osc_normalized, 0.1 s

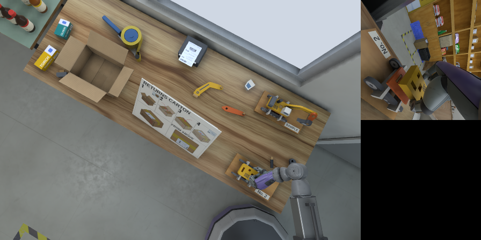R 496 387 121, 11 55 -83, -98 18 -1, 29, tips 15 12 122, 15 80 123, 7 32 69, -7 29 64, -17 31 57. Base. Camera 479 757 1416, 10 4 -99, 40 -92 1

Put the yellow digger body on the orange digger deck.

[0.005, 0.002, -0.012, 0.000, 0.000, 0.000, 0.71, 0.000, 0.000, 0.000, 0.000, 0.000, 0.000, 0.000, 0.000, 0.000, 0.000, 0.000, 0.000, 0.000, 0.000, 0.000, 0.000, 0.000, 0.000]
